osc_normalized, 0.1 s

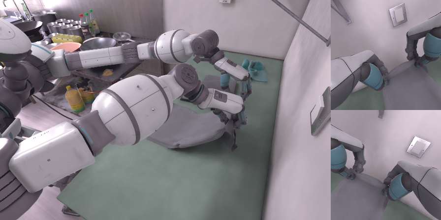R 977 -147 226, 30 10 -95, 91 -32 26, 0, tips 22 48 152, 30 67 154, 5 65 154. L 1021 -24 222, 11 -28 -95, -88 42 -22, 0, tips 22 -50 152, 30 -70 153, 6 -71 153. Base. Camera 785 -590 697, -6 73 -68, 100 3 -5

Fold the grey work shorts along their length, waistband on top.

[-0.016, 0.004, 0.002, 0.000, 0.000, 0.000, 0.99, 0.000, 0.000, 0.000, 0.000, 0.000, 0.000, 0.000, 0.000, 0.000, -0.015, 0.003, 0.002, 0.002, -0.010, 0.000, 1.00, 0.000, 0.000, 0.000, 0.000, 0.000, 0.000, 0.000, 0.000, 0.000, 0.000, 0.000, 0.000]
